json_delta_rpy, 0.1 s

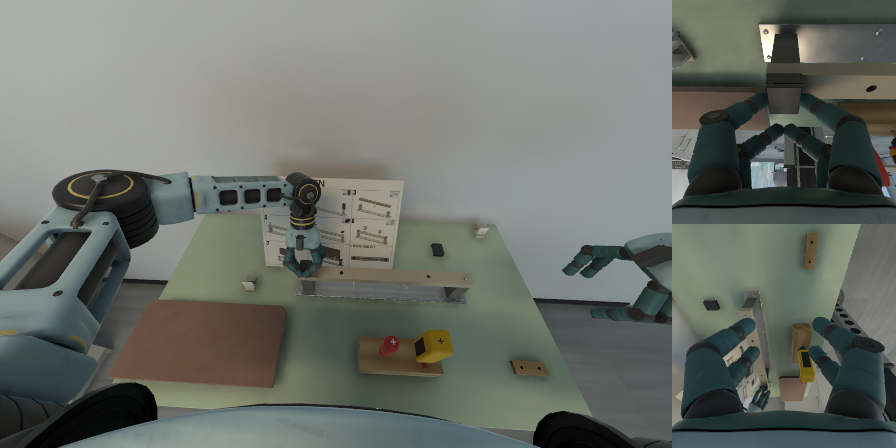R 302 -430 311, 0 17 -99, -100 0 0, 58, tips 18 -37 130, 19 37 131, -19 37 131, -19 -37 131. L 404 102 140, -41 2 -91, -1 -100 -2, 29, tips 19 22 131, 19 -22 131, -19 -7 127, -19 8 127. Base. Camera 129 2 680, 63 3 -78, 5 -100 0

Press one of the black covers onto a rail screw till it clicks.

{"left": {"position": {"x": 0.2, "y": -0.5, "z": -3.7}, "grip": 0.12}}
